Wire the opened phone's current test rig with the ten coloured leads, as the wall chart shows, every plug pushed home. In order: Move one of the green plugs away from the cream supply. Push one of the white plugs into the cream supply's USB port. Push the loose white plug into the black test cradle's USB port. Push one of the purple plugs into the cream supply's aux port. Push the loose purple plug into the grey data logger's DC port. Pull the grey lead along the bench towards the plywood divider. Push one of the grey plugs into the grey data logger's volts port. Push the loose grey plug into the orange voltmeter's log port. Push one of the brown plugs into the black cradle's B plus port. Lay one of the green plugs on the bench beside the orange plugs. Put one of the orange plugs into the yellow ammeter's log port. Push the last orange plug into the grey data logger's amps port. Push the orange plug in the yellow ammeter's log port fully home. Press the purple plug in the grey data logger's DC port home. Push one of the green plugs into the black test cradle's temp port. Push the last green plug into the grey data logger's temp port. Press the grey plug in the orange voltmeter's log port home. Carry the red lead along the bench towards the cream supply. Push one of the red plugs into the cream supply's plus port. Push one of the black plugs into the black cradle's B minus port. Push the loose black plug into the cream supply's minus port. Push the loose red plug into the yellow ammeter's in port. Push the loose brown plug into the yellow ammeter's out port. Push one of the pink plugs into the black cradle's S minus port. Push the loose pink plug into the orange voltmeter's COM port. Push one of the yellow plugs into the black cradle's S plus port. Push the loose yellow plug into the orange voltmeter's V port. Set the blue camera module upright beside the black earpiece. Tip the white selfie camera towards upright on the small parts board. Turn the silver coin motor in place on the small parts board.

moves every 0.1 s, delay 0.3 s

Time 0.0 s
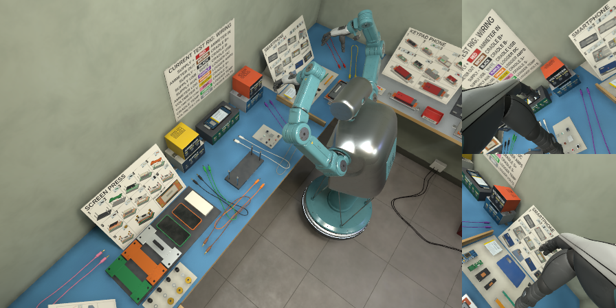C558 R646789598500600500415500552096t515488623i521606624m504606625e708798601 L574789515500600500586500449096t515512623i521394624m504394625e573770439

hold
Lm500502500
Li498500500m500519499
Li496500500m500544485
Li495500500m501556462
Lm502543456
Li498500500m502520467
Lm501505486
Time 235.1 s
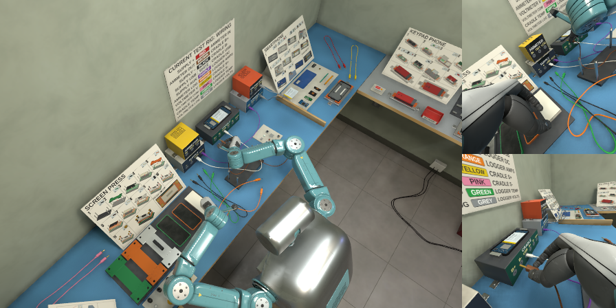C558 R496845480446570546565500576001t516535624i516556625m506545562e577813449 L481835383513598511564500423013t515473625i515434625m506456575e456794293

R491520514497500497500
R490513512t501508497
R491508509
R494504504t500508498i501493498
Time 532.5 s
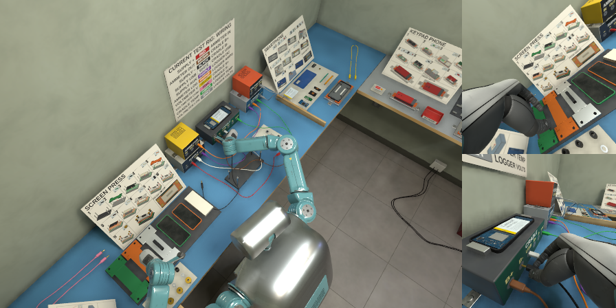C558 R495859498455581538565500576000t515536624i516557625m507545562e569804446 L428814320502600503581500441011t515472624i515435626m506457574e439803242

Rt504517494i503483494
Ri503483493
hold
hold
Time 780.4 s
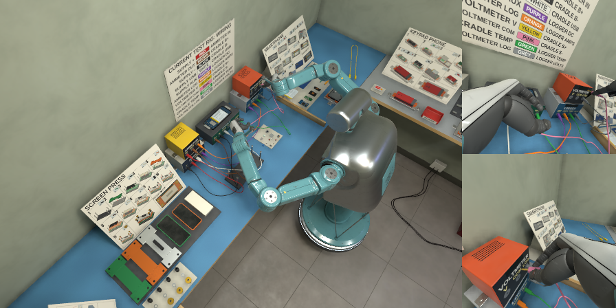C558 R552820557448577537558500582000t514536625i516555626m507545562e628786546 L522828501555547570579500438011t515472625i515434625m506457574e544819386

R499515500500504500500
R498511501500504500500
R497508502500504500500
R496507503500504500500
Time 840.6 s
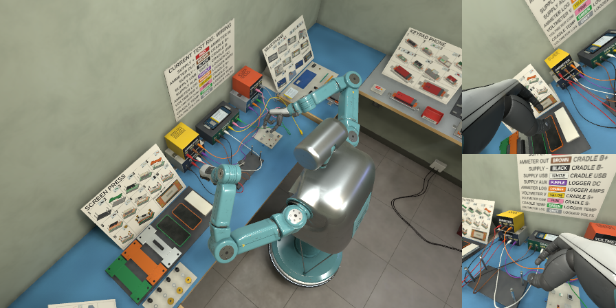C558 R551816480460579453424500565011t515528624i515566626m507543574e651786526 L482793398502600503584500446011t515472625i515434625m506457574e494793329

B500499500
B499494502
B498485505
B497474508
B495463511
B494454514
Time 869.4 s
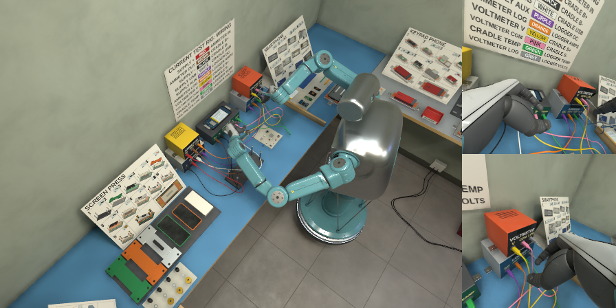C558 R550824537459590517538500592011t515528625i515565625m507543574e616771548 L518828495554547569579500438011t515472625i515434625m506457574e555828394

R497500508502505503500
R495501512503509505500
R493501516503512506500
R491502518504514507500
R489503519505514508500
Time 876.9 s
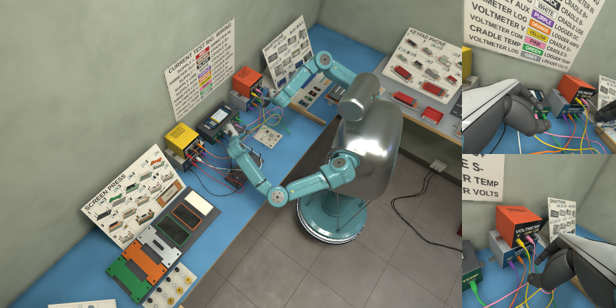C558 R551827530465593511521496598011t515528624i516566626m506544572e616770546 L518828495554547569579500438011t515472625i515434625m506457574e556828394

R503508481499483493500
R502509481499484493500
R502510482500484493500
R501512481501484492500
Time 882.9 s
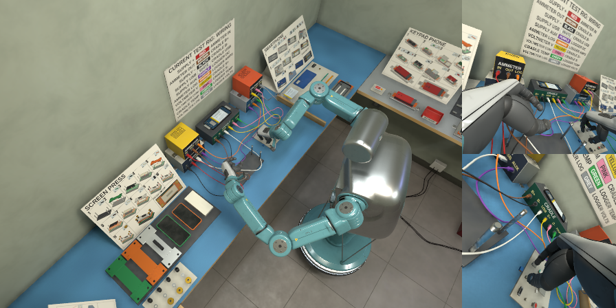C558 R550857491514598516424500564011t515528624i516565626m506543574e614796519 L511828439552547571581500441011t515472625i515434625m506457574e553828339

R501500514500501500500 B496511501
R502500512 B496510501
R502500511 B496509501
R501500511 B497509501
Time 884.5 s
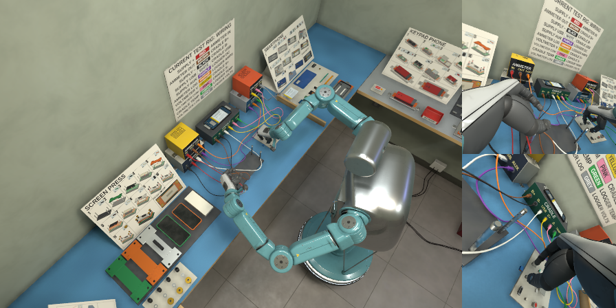C558 R551856492513598516424500565011t515528624i516565626m506543574e620796513 L510827425551547572581500442011t515472625i515434625m506457574e553828325

R497511497506499500500
R497515496508499499500t500501500i500499500
R497515496508499499500
R498513497505499500500
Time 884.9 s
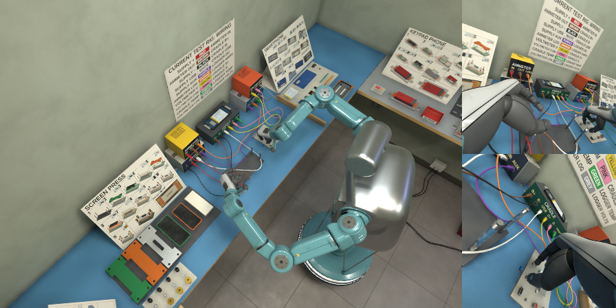C558 R550859491513597520423497564009t515529624i515564625m506543574e618797511 L510827425551547572581500442011t515472625i515434625m506457574e553828325

R499510499503499500500
R500508500
R500507500
hold
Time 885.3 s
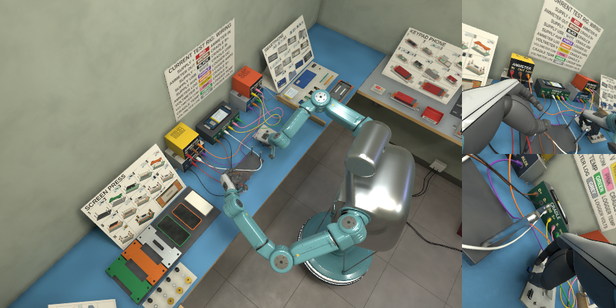C558 R549864490514595528422493563009t515530624i515564626m506543574e615799508 L510827425551547572581500442011t515472625i515434625m506457574e553828325

hold
Rt503499501
hold
hold
R500502501t504499501
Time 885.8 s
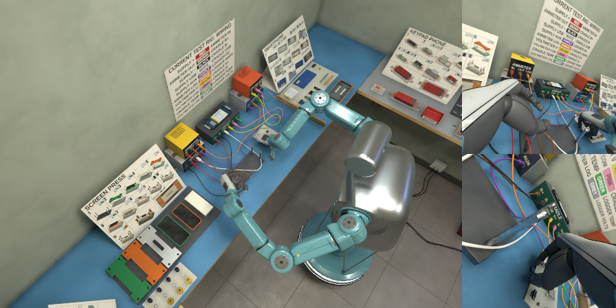C558 R549865490514595529422493562008t513530624i515564626m506543574e614800508 L510827425551547572581500442011t515472625i515434625m506457574e553828325

R499500500
Rt504499500
Rt504499500
R500499500t500500499
Rt498500500
hold
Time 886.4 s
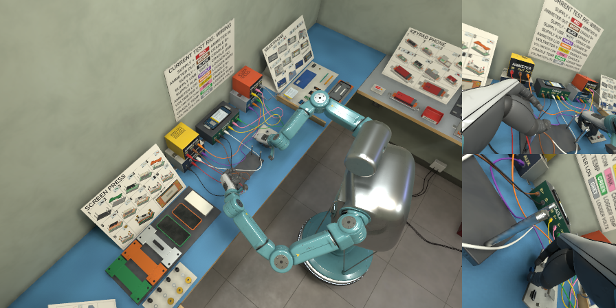C558 R549865490514595528422493562009t517530625i515564626m506543574e614800508 L510828425551547572581500442011t515472625i515434625m506457574e552828325

hold
R500501500
R500503500
hold
R500502500
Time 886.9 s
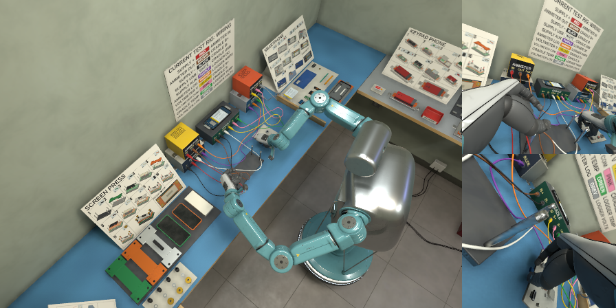C558 R549864490514595528422493562009t515529625i515564626m506543574e614799508 L510827425551547572581500442011t515472625i515434625m506457574e553828325

R500502500
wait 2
R501501501t500506500i500494500
R501500501
Rt500506500i500493500
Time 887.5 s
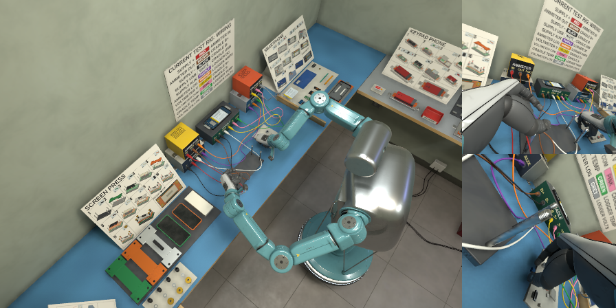C558 R549865490514595528422493562009t515530625i515564626m506543574e614800507 L510827425551547572581500442011t515472625i515434625m506457574e553828325

R500501501t501506500i501493500
Rt500506500i501493500
Rt500506499i501493499
Rt500503499i501496499
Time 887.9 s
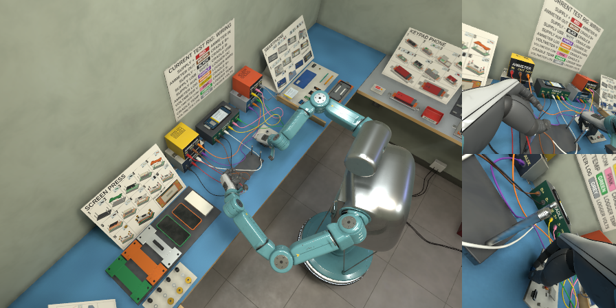C558 R549865490514595528422493562000t515536625i516556626m506543574e614800508 L510827425551547572581500442011t515472625i515434625m506457574e553828325

Rt500506497i501493497m500500499
Rt501508497i502491497m500500497
hold
Ri501492498m500500497
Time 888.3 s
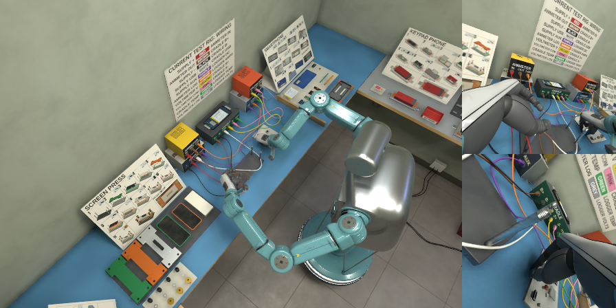C558 R549865490514595528422493562000t515537625i516554626m506543574e614800508 L510827425551547572581500442011t515472625i515434625m506457574e553828325

Rm500500497
hold
Rm500500497
hold
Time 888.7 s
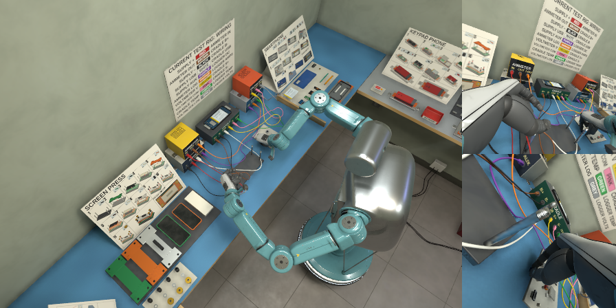C558 R549865490514595529422493563000t515539624i516553626m506544570e614800508 L510827425551547572581500442011t515472625i515434625m506457574e553828325

R501502499i501493497m500500497
R502502498
R503502497
R504502496t501505499m500501498
R505502495i501493498
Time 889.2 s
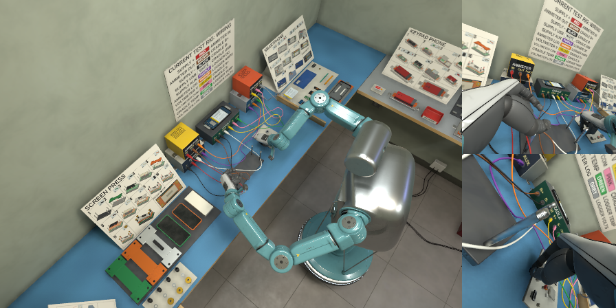C558 R549865490514595529422492563000t515541623i516552626m506544566e614800508 L510828425551547572581500442011t515472625i515434625m506457574e553828325

R506502494
R507502492
R508502491
R509502490
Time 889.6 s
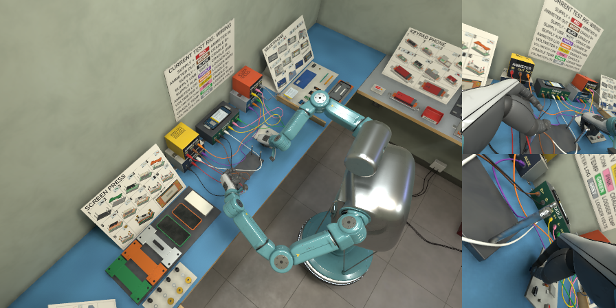C558 R550865489514595529422492563000t515542623i516553626m506545564e614800508 L510827425551547572581500442011t515472625i515434625m506457574e553828325

R509502490
R509502490
R508502490
R508502490
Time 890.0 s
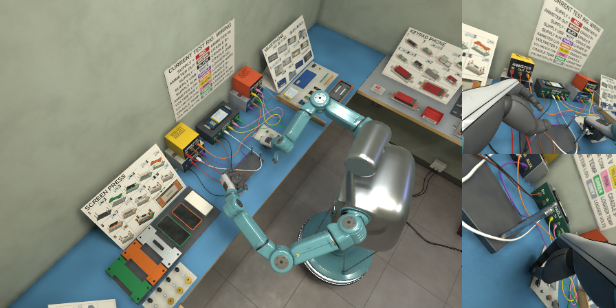C558 R554865485514595529422492563000t515542624i516553626m506545564e614799508 L510827425551547572581500442011t515472625i515434625m506457574e553828325

R508502490
R509502489
R508502489
R508502490
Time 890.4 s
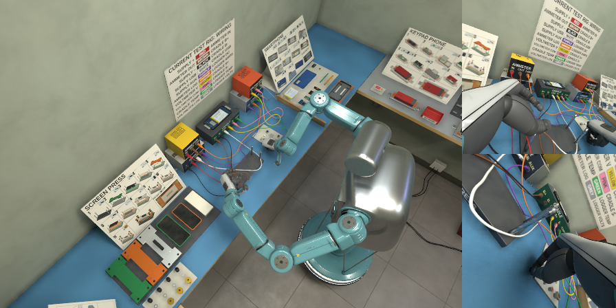C558 R557865481514595529422492563000t515542624i516553626m506545564e614799507 L510827425551547572581500442011t515472625i515434625m506457574e553828325

R508502490
R508502489
R508502489
R508502489
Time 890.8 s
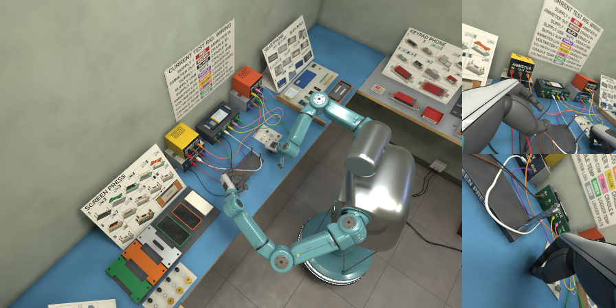C558 R560865477514595529422492563000t515542624i516553626m506545564e613800506 L510827425551547572581500442011t515472625i515434625m506457574e553828325

R508502489
R508502489
R508502489e495496493
R508502489e495492493
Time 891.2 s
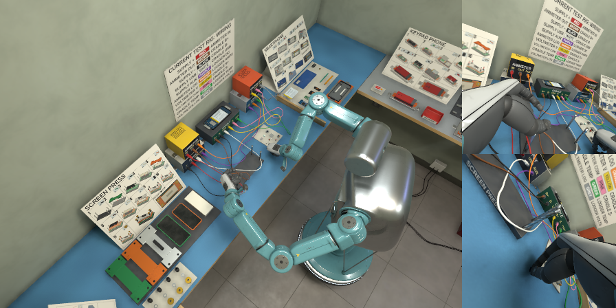C558 R563865473514595529422492563000t515542624i516553626m506545564e612800504 L510827425551547572581500442011t515472625i515434625m506457574e553828325

R508502489e495493492
R507502491e496494494
R505502494e497494495
hold
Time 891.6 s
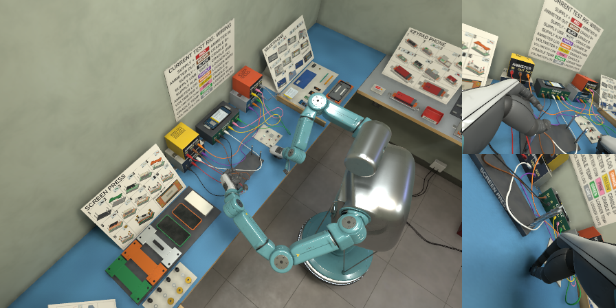C558 R566865469514595529422492563000t515542624i516553626m506545564e610797502 L510827425551547572581500442011t515472625i515434625m506457574e553828325

hold
hold
R501497498e499495498
R500492498500500499500e499488496
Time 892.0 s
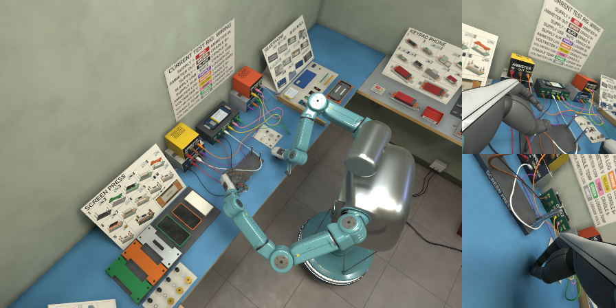C558 R567865468514595529422492563000t515542624i516553626m506545564e609796501 L510827425551547572581500442011t515472625i515434625m506457574e553828325

R498486497503500497500i501493498e495481487
R497483496507500495500e492481482
R496485495508500494500t501505498i501493497
R496488496506500495500i502492497
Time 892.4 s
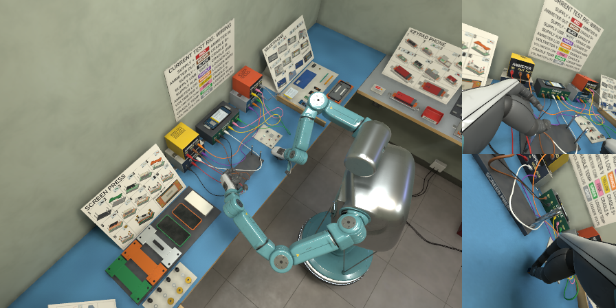C558 R567862467515594530422493562000t515541624i517552626m506545564e608791499 L510827425551547572581500442011t515472625i515434625m506457574e553828325

R498492498503500497500t501506498
Ri501493498
Rt500503500i500496499
Rm500500502
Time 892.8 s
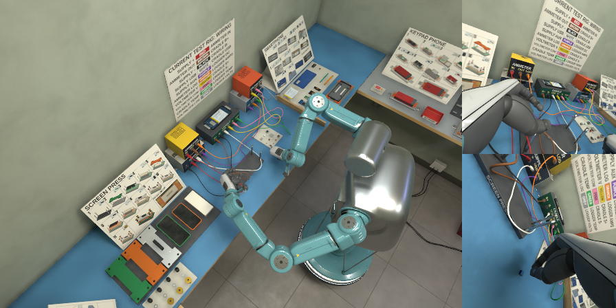C558 R566856466522590538422493562000t515541624i517551625m506545564e606787493 L510827425551547572581500442011t515472625i515434625m506457574e552828325

R500499500t500502499
R500491500t500499499i500501500m500499504
R500481500t500493499i498511501m500499505
R500476500t500489500i498517501m500500506e505480498
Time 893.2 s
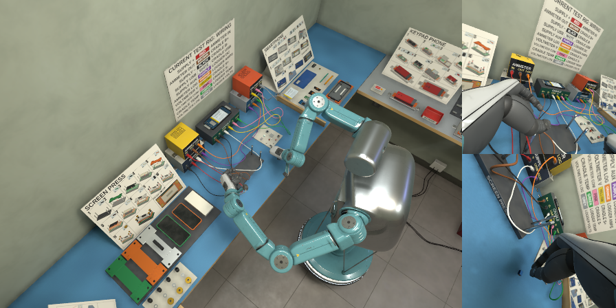C558 R566856466522590538422493562000t515540625i517551626m506545566e606787493 L510827425551547572581500442011t515472625i515434625m506457574e552828325

R500478500t500490500i498514500m500500506e506475496
R500486500i499509499
Ri500503499
hold
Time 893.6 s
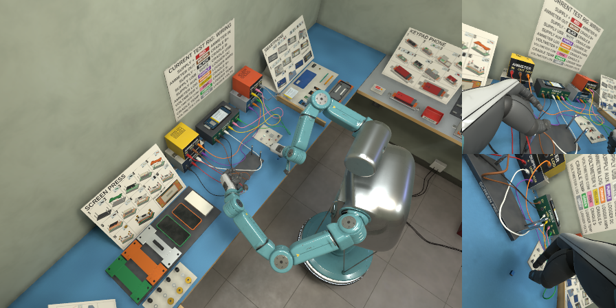C558 R566847466522590538422493562007t515531624i515563627m506544572e608780492 L510828425551547572581500442011t515472625i515434625m506457574e552828325

hold
Ri500501500
Rt500496501i499507501
Rt500484503i499520502
Rt500471502i499532500
Rt501467499i501532497
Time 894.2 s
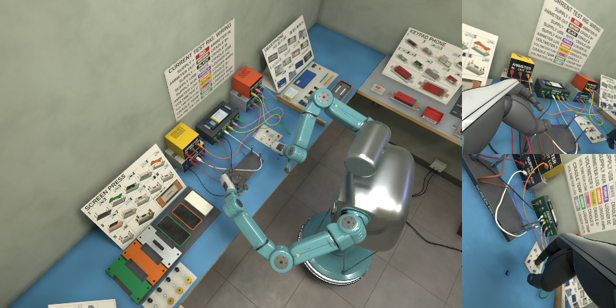C558 R566846466522590538422493562013t515527624i515567626m506544574e608778492 L510827425551547572581500442011t515472625i515434625m506457574e552828325

Rt501474496i501521496
Ri501510497
hold
hold
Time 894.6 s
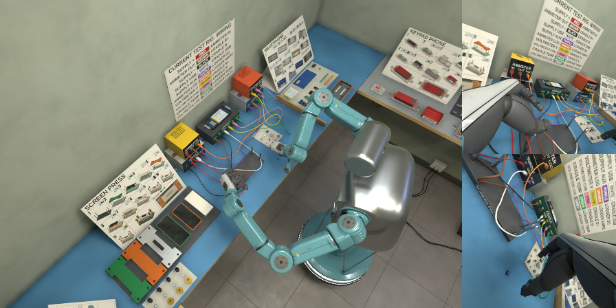C558 R566846466522590538422493562059t515498626i515600626m506544574e608778492 L510827425551547572581500442011t515472625i515434625m506457574e552828325

hold
hold
hold
hold
hold
